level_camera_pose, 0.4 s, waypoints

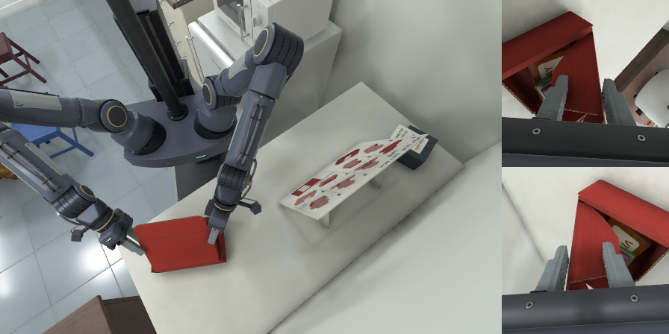R -378 764 96, 47 79 -39, -35 58 74, 38. L -157 765 127, -35 79 -51, -13 -57 -81, 38. Base. Camera 920, -6 91 41, 100 6 0
R406691274547579461465558574038 L461691282465579449487443419038 B500500500

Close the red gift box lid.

R405698280547577457463562569038 L460698288466577446484439423038
